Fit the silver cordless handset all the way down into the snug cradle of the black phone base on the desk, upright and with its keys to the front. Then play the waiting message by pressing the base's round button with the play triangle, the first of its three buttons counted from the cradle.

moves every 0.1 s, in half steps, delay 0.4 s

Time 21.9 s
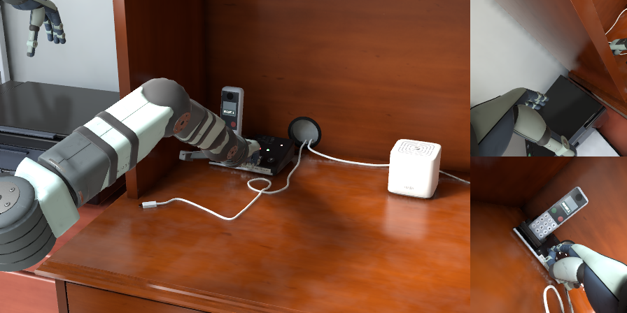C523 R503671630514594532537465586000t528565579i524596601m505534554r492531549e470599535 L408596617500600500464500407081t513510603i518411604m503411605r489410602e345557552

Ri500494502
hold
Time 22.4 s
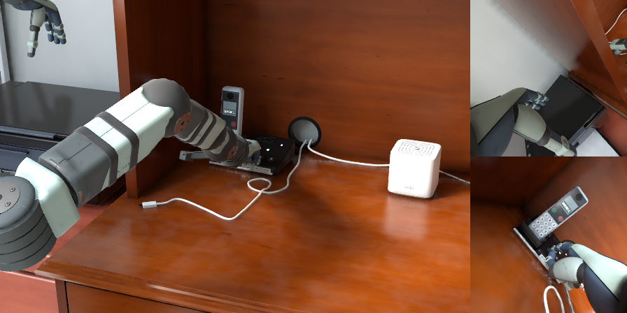C523 R503671630514594532537465586000t528565579i525595601m505534554r492531549e470599535 L408596617500600500464500407081t513510603i518411604m503411605r489410602e345557552

Ri499494502
hold
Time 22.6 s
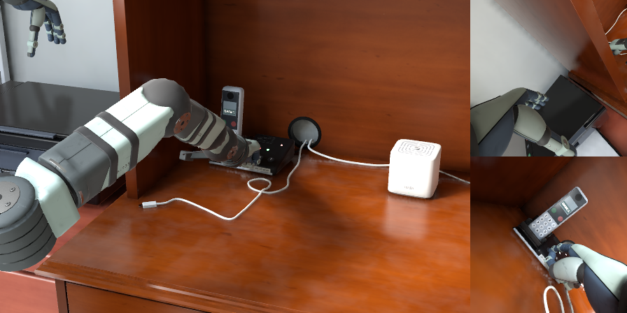C523 R503671631514594532537465586000t528565579i525594601m505534554r492531549e470599535 L408596617500600500464500407081t513510603i518411604m503411605r489410602e345557552

Ri499495503
hold
Ri499493503
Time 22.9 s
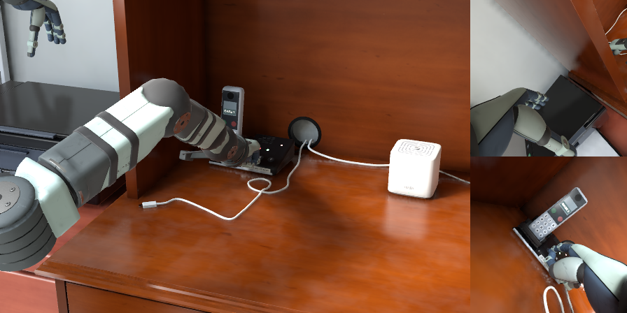C523 R503671631514594532537465586000t528565579i524594601m505534554r492531549e470599535 L408596617500600500464500407081t513510603i518411604m503411605r489410602e345557552

R498498496
R496480495i500494502
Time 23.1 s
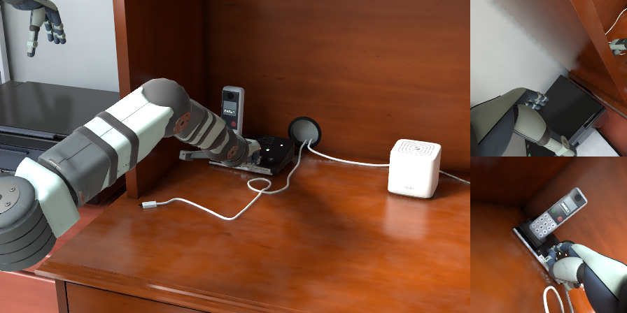C523 R503671631514594532537465586000t528565579i524594601m505534554r492531549e470599535 L408596617500600500464500407081t513510603i518411604m503411605r489410602e345557552

R496454489i500494502
R494428478i500498500
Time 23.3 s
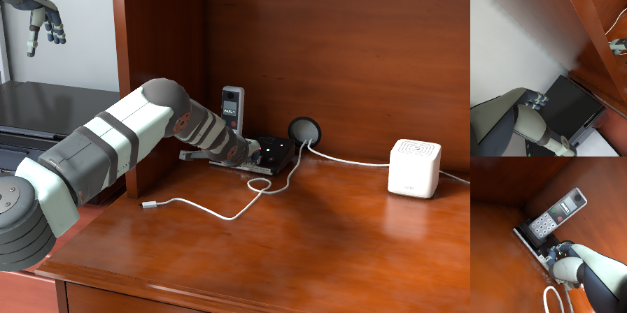C523 R503671630514594532537465586000t528565579i524594602m505534554r492531549e470599535 L408596617500600500464500407081t513510603i518411604m503411605r489410602e345557552

R490418460i500503499e508438456
R486424439i500505498
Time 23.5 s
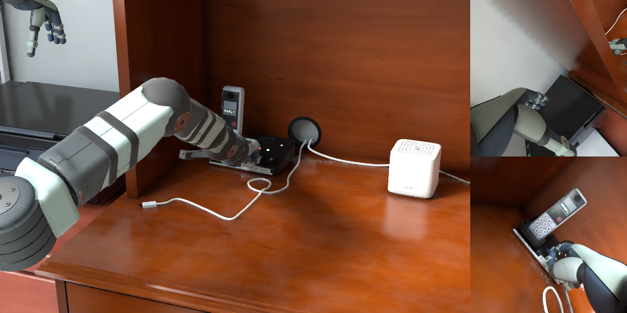C523 R503670630513594532537466586000t528565579i524590603m505534554r492531549e470598534 L408596617500600500464500407081t513510603i518411604m503411605r489410602e345557552

R486434426
R488444426
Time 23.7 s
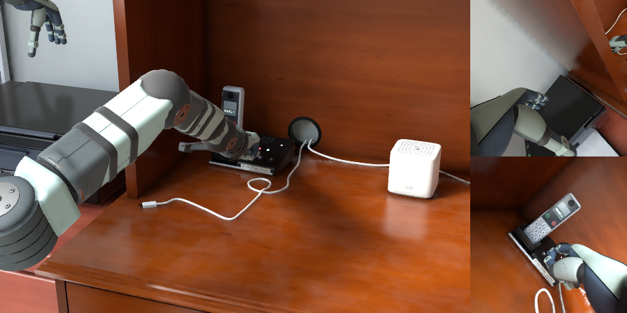C523 R502662628513594531538466586000t528565579i524587604m505534554r492531549e470591531 L408596617500600500464500407081t513510603i518411604m503411605r489410602e345557552

R490456434
R491468453
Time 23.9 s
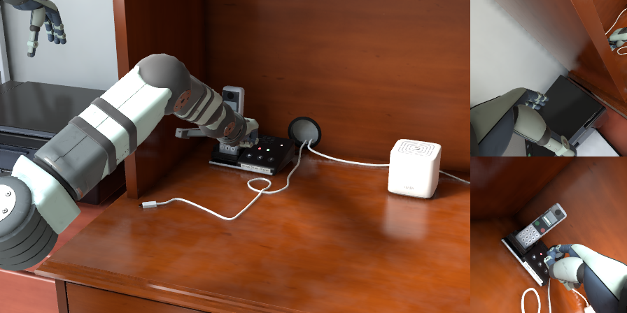C523 R501654622513594531537466586000t528565579i524590603m505534554r492531549e471584524 L408596617500600500464500407081t513510603i518411604m503411605r489410602e345557552

R492478471
R495490486
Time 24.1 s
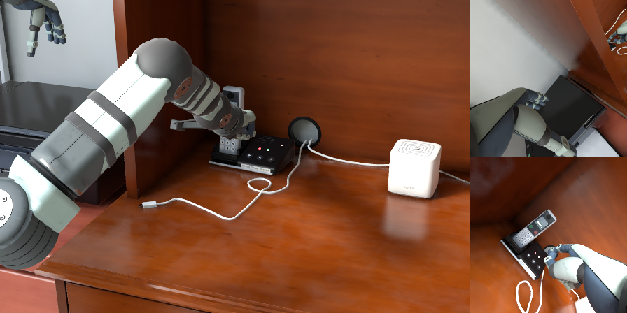C523 R500648613513594532537466586000t528565579i524592602m505534554r492531549e472577516 L408596616500600500464500407081t513510603i518411604m503411605r489410602e345557552

hold
hold
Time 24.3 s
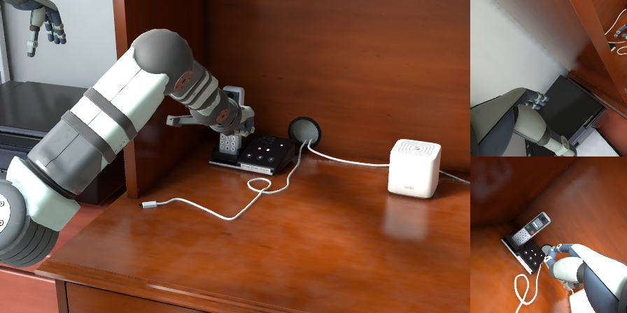C523 R499644608513594531537466586000t528565579i524592602m505534554r492531549e473573510 L408596616500600500464500407081t513510603i518411604m503411605r489410602e345557552

hold
R498498499501498498500
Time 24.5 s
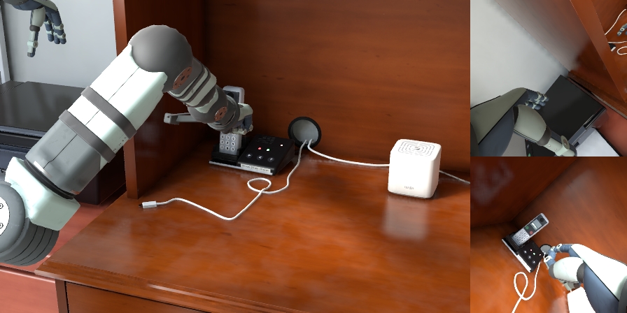C523 R498643606513594531537466586000t528565579i524592602m505534554r492531549e473572508 L408596617500600500464500407081t513510603i518411604m503411605r489410602e345557552

hold
R497498498500500500500
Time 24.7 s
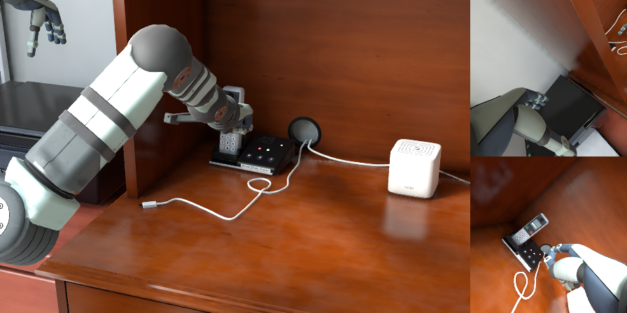C523 R498643606513594531538466586000t528565579i524592602m505534554r492531549e473572508 L408596617500600500464500407081t513510603i518411604m503411605r489410602e345557552

R496498499
hold
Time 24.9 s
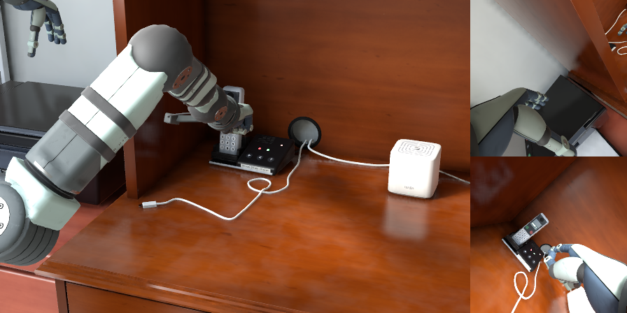C523 R499643606514594531537466586000t528565579i524592602m505534554r492531549e473572508 L408596617500600500464500407081t513510603i518411604m503411605r489410602e345557552

hold
hold
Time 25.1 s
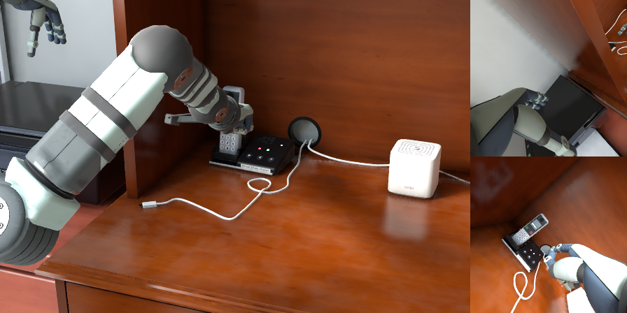C523 R499643606514594531537466586000t528565579i524592602m505534554r492531549e473572508 L408596617500600500464500407081t513510603i518411604m503411605r489410602e345557552

hold
hold
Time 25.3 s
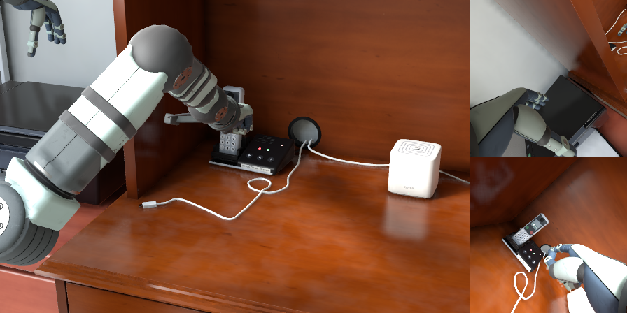C523 R498643606513594531537466586000t528565579i524592602m505534554r492531549e473572508 L408596617500600500464500407081t513510603i518411604m503411605r489410602e345557552

hold
hold
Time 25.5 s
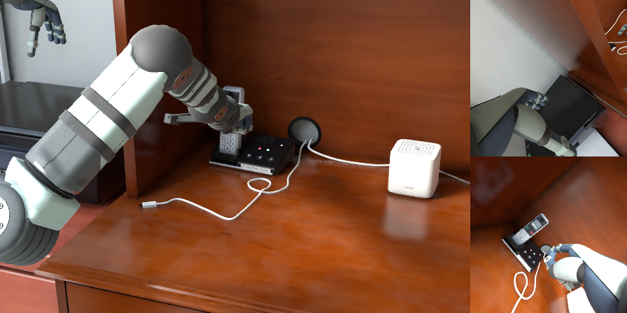C523 R498643606513594531537466586000t528565579i524592602m505534554r492531549e473572508 L408596617500600500464500407081t513510603i518411604m503411605r489410602e345557552

hold
hold
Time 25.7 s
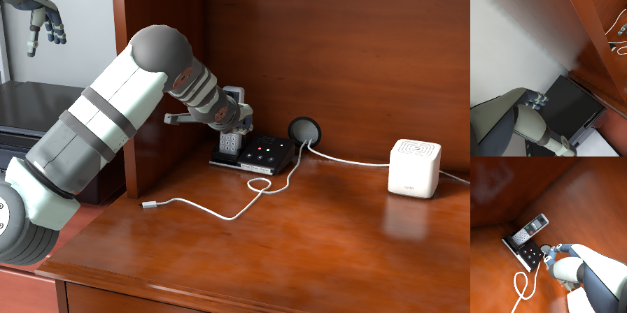C523 R498643606513594531537466586000t528565579i524592602m505534554r492531549e473572508 L408596617500600500464500407081t513510603i518411604m503411605r489410602e345557552

hold
hold
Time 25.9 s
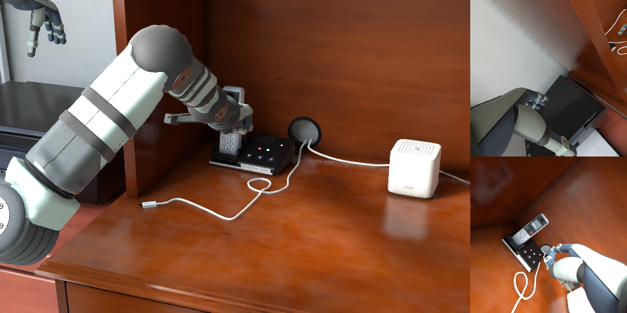C523 R498643606513594531537466586000t528565579i524592602m505534554r492531549e473572508 L408596617500600500464500407081t513510603i518411604m503411605r489410602e345557552

done
